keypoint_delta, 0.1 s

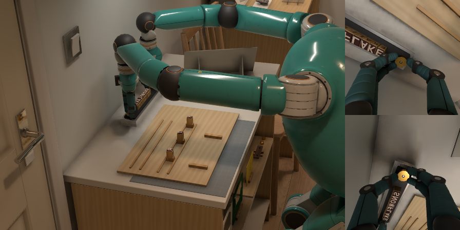R -113 897 1833, 1 100 1, 100 -1 8, 18, tips 0 -18 144, 12 18 146, -12 16 146. L -175 898 1636, 0 100 0, 15 0 -99, 18, tips 0 17 145, 12 -18 146, -12 -19 146. Base. Camera 943, -2 49 87, 100 4 0

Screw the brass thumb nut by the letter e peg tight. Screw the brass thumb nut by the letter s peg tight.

R499500501518500509483500489t500510496i500490496m500492497 L498500499490500518512500484t500488495i500510496m500512496 B500500500
